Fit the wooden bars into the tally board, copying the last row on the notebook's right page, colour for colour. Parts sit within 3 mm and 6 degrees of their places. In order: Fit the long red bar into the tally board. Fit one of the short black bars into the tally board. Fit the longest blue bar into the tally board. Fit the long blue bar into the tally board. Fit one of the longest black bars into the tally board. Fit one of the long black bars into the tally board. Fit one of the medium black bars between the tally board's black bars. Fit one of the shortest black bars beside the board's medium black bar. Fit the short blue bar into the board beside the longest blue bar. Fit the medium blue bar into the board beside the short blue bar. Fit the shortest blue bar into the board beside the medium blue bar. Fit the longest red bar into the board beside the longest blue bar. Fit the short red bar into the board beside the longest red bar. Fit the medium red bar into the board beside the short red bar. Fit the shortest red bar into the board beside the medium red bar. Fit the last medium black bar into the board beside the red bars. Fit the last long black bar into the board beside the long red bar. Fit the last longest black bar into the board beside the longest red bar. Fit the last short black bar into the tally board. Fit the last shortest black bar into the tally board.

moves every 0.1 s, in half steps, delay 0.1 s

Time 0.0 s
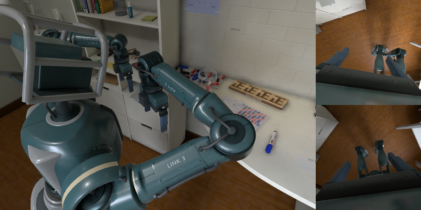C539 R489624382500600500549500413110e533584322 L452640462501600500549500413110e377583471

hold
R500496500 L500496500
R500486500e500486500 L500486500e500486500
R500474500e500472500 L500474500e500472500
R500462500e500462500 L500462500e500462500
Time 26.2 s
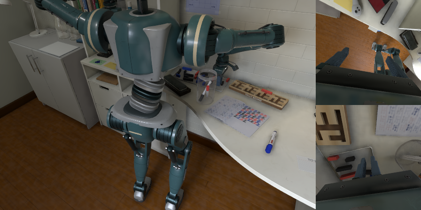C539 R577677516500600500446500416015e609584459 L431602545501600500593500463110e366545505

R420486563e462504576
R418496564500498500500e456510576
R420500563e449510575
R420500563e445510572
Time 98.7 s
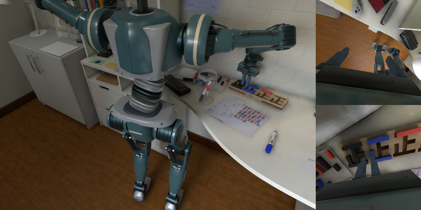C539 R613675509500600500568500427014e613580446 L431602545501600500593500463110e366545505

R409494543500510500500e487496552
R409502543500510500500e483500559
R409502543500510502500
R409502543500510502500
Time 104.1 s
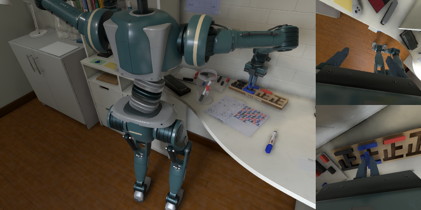C539 R625675503500600500570500429010e614581440 L431602545501600500593500463110e366546505

hold
hold
R498500500
hold
hold
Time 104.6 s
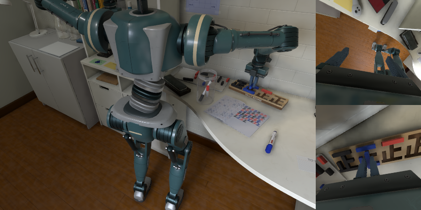C539 R625676503500600500570500429010e614581440 L431602545501600500593500463110e366546505

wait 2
R500502500
R500506500
R500510500
R500512500
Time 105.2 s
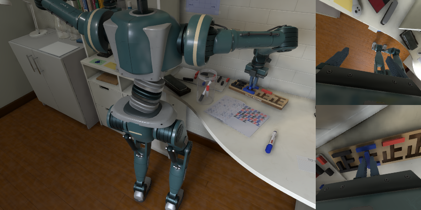C539 R625677503500600500570500429010e614581441 L431602545501600500593500463110e366545505

R500514500
R500516500
R500516500
R500512500
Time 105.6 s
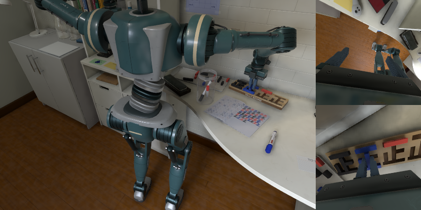C539 R625680503500600500570500429010e613583442 L431602545501600500593500463110e366546505

R500510500
R500508500
hold
hold
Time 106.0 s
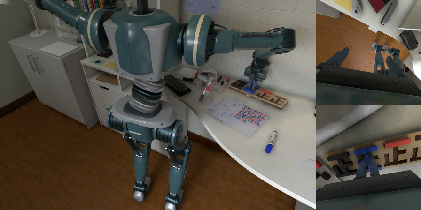C539 R625682503500600500570500429010e613584443 L431602545501600500593500463110e366545505

R500502500500500500510
R500502500500500500504
R500500500
R500494500
R500488500
R500478502
R498474502
R486478509
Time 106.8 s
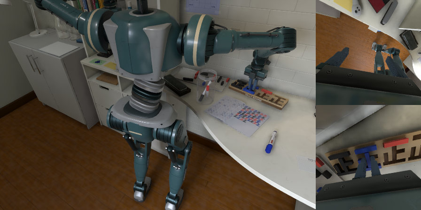C539 R625678503500600500570500429014e613582441 L431602545501600500593500463110e366546505

R470484519500498500505e499488513
R444486533500496500500e497490523
R424488544500496500500e494492536
R413494549500494500500e491496543
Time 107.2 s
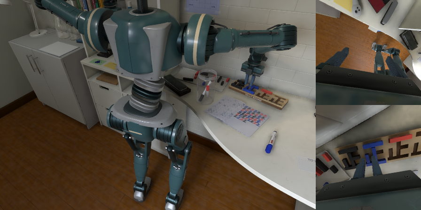C539 R617675508500600500571500430019e613580445 L431602545501600500593500463110e366546505

R411498551e487498552
R410502547500496502500e484504555
R410500547500494502500e480502558
R409502543500494500500
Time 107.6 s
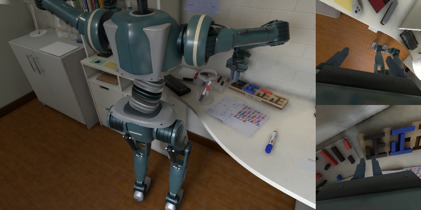C539 R598674519500600500574500433019e610580457 L431602545501600500593500463110e366545505

R408502539500496500500
R408506535500496500500
R406512528500496500500e468508559
R405512514500496502500
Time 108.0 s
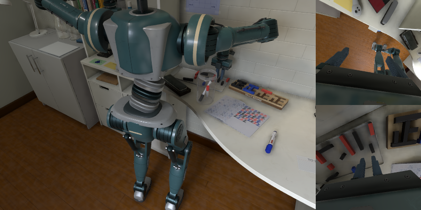C539 R578675527500600500576499435019e604582470 L431602545501600500593500463110e366546505

R412510500500496502500
R434508490
R459508491500498500500
R483506496
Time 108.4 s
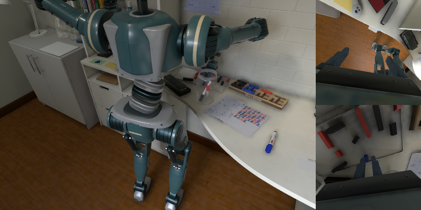C539 R561677527500600500578500437019e600584476 L431602545501600500593500463110e366546505

R496506499
R500504500
hold
hold
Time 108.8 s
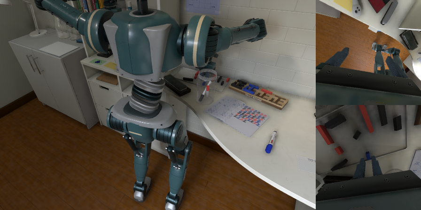C539 R560678527500600500578500437019e599584476 L431602545501600500593500463110e366546505

hold
hold
R500510498500498500500
R500520498500496500500
R500526498
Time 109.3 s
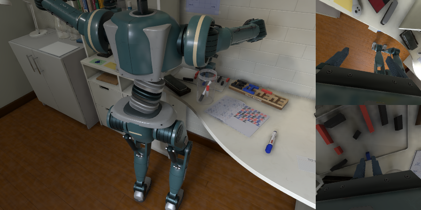C539 R560680526500600500579500439019e599586476 L431602545501600500593500463110e366546505

R500526500
R500520500
R500512500500500500481
R500504502
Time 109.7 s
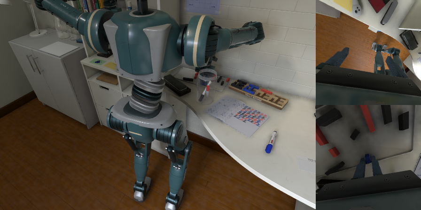C539 R560685526500600500579500439018e598588477 L431602545501600500593500463110e366546505

hold
hold
R500498500
R500492500
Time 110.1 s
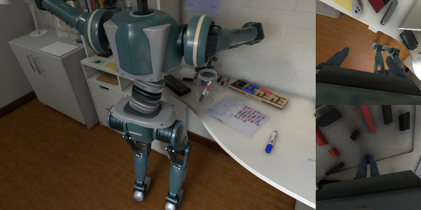C539 R560685526500600500579500439010e598588477 L431602545501600500593500463110e366546505

R500482500e502486500
R500470500e505478497
R502464502e507478494
R514472509500496500500e507482494
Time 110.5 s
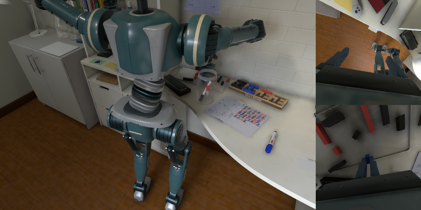C539 R560679526500600500579500439010e599585476 L431602545501600500593500463110e366545505

R535480519500488500500
R565482516500474500500
R590474508500460500500
R602478487500450500500
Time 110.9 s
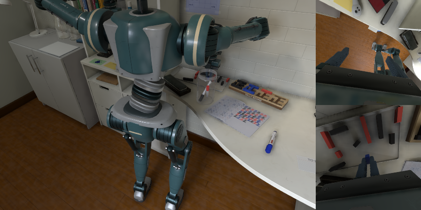C539 R573674529500600500589500454010e603582471 L431602545501600500593500463110e366546505

R601486467500442500500e535484439
R600494455500438498500e532486435
R598498451500438498500e527492438
R599500449500436500500
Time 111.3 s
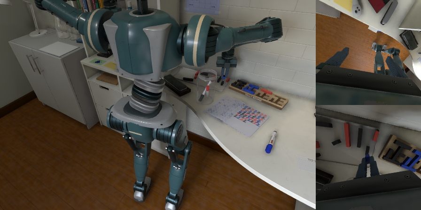C539 R594672521500600500600500496010e610579458 L431602545501600500593500463110e366545505

R596502445500436500500
R596504443500436498500
R594508444498436498500
R592510444498438498500
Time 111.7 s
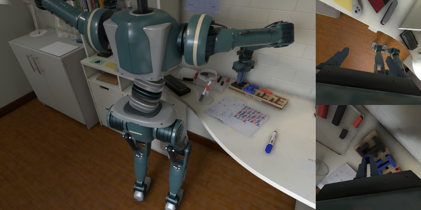C539 R615673509500600500591500542010e613580444 L431602545501600500593499463110e366545505

R584510446500442500500e507500457
R562508459500456500500e504500470
R540504477500472498500e501498487
R518504490e500498498
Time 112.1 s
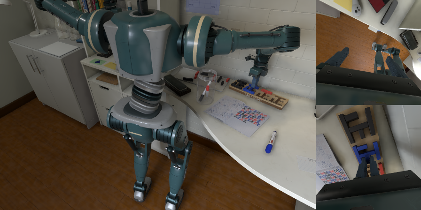C539 R629675500500600500572500569010e614580438 L431602545501600500593500463110e366546505

R505506497500496500500
hold
R500502500
hold
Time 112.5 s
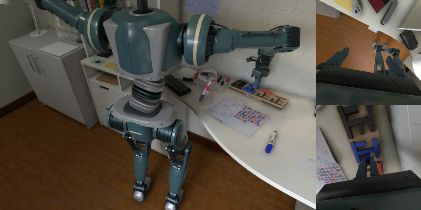C539 R629676499500600500571500571010e614580438 L431602545501600500593500463110e366545505

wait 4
R500502500
R500506500
R500510500
R500512500
R500514500
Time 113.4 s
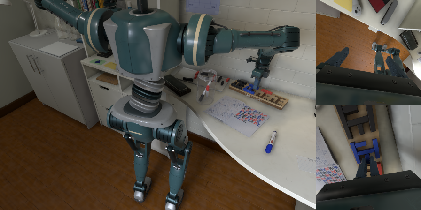C539 R630677499500600500571500570010e614581439 L431602545501600500593500463110e366545505

R500516500
R500514500
R500512500
R500510500
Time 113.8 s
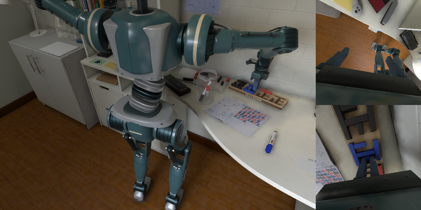C539 R630680499500600500571500570010e614582440 L431602545501600500593500463110e366545505

R500508500
R500504500
R500502500
hold
hold
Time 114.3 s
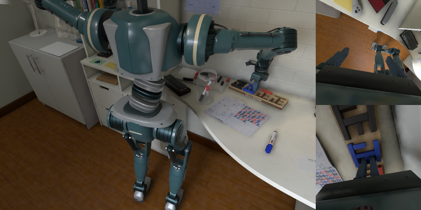C539 R630682499500600500571500570010e613583440 L431602545501600500593500463110e366545505

R500502500500500500510
R500502500500500500504
R500498500
R500490500
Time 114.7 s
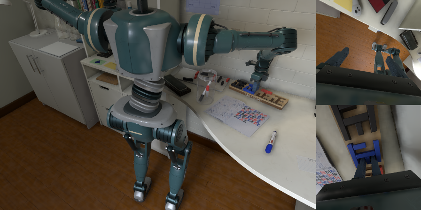C539 R629682499500600500571500571014e613583440 L431602545501600500593500463110e366545505

R500480500
R500474500
R493476506500506500500
R479482517500516500500
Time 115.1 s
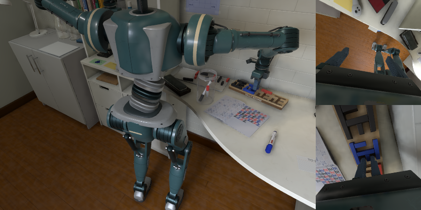C539 R629677500500600500572500569014e614581438 L431602545501600500593500463110e366545505

R457486534500530500505
R432488554500546500500e495494540
R419490568500556500500e490490556
R416496571500560500500e485496569
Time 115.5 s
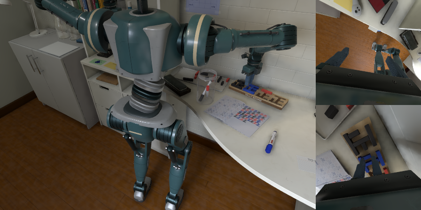C539 R616674510500600500590500544019e613580446 L431602545501600500593500463110e366545505

R415500569500560500500
R415502569500560502500
R415502569500560502500
R415506569500560500500e465504574
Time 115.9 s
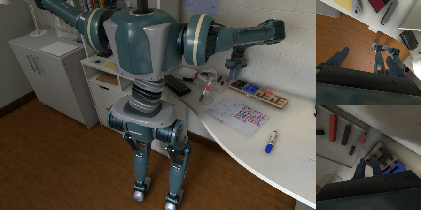C539 R598674525500600500600500501019e608581461 L431602545501600500593500463110e366545505

R417510568500560500500
R421512567502558500500
R435514556502548500500
R457510538502532500500
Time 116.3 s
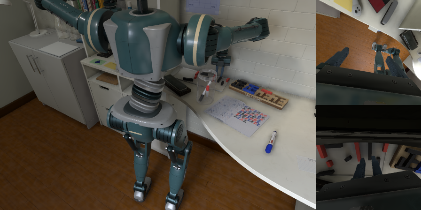C539 R582677539500600500592500461019e599584477 L431602545501600500593500463110e366545505

R478506521500518502500
R492506510
R498506502
hold
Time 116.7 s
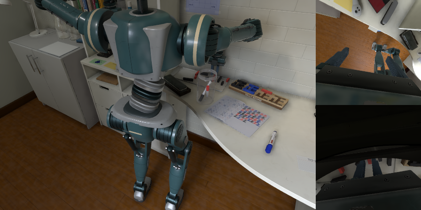C539 R579678542500600500589500454019e596586479 L431602545501600500593500463110e366545505

hold
hold
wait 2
R500510500
R500518500500498498500
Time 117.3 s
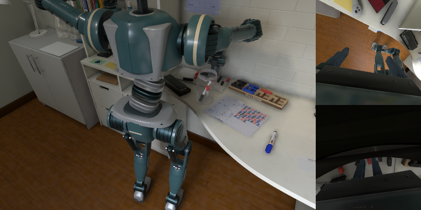C539 R579679542500600500589500454019e596586479 L431602545501600500593500463110e366545505

R500526500
R500526500e490510510
R500520500
R500512500500500500481
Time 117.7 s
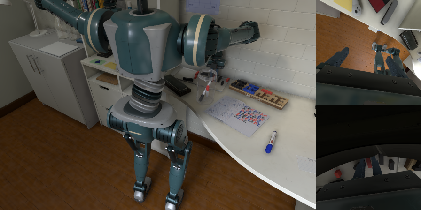C539 R579684542500600500589500455019e595588481 L431602545501600500593500463110e366546505

R500506500
hold
hold
R500498500
R500492500
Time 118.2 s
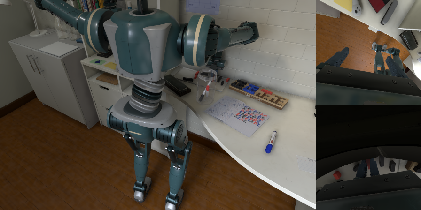C539 R579685542500600500589500455010e594589481 L431602545501600500593500463110e366546505

R500482500
R500470500
R502464498
R510468490500494502500
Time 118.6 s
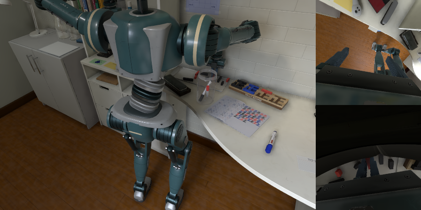C539 R579680542500600500589499455010e596586480 L431602545501600500593500463110e366546505

R523476476500484502500
R543476455500472500500
R558474440500464500500e544472439
R566482430500460500500
